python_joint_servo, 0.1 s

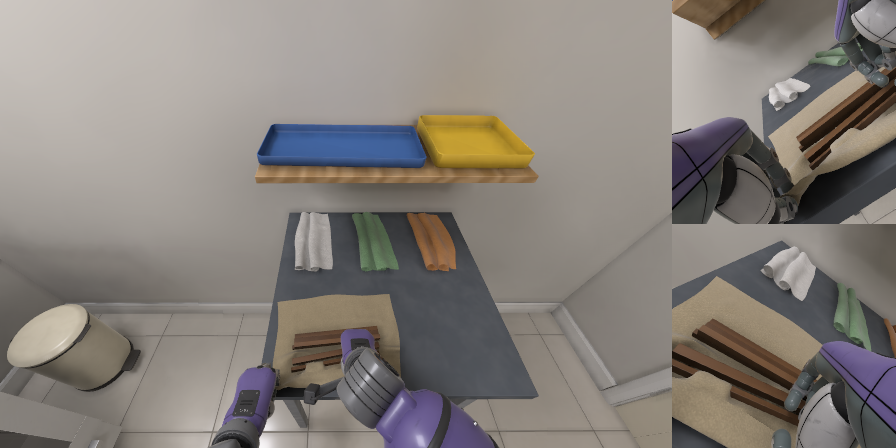R joints 13 17 -46 117 -15 -81 49, 310 -31 29, -10 0 -100, 100 0 -10, 11, tips 18 29 106, 17 65 108, 6 43 74, -10 40 66. L joints -12 34 -38 124 -43 -52 69, 268 129 25, 26 0 -97, -97 0 -26, 0, tips 16 -44 122, 21 -57 125, 4 -55 124, -13 -52 122. Torso joints 495. Base. Head 0 45. Camera 131 0 631, 71 0 -70, 0 -100 0
right.servo_j([0.226, 0.297, -0.809, 2.049, -0.261, -1.419, 0.859])
right.gripper.move(0.011)
right.move_thumb(0.018, 0.029, 0.106)
right.move_index(0.017, 0.065, 0.108)
right.move_middle(0.006, 0.043, 0.074)
right.move_ring(-0.010, 0.040, 0.066)
left.servo_j([-0.211, 0.586, -0.660, 2.164, -0.759, -0.901, 1.206])
left.gripper.move(0.000)
left.move_thumb(0.016, -0.044, 0.122)
left.move_index(0.021, -0.057, 0.125)
left.move_middle(0.004, -0.055, 0.124)
left.move_ring(-0.013, -0.052, 0.122)
torso.move(0.495)
base.move(0.000, 0.000, 0.000)
head.move(-0.001, 0.780)

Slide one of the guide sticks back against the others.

right.servo_j([0.179, 0.378, -0.786, 2.116, -0.264, -1.375, 0.875])
right.gripper.move(0.015)
right.move_thumb(0.017, 0.025, 0.106)
right.move_index(0.017, 0.069, 0.108)
left.servo_j([-0.211, 0.586, -0.661, 2.163, -0.759, -0.901, 1.206])
left.move_thumb(0.017, -0.052, 0.119)
left.move_index(0.021, -0.050, 0.123)
left.move_middle(0.004, -0.054, 0.123)
